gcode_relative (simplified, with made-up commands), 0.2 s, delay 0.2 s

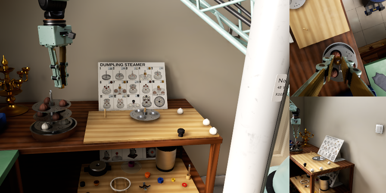R 804 598 256, -1 -2 -100, -88 47 0, 24. Camera -272 401 546, 93 -16 -32, -16 -99 3

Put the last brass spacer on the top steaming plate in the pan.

G91 G1 X2.4 Y12.6 Z-3.2 A0.0 B0.0 C0.0 S14.5
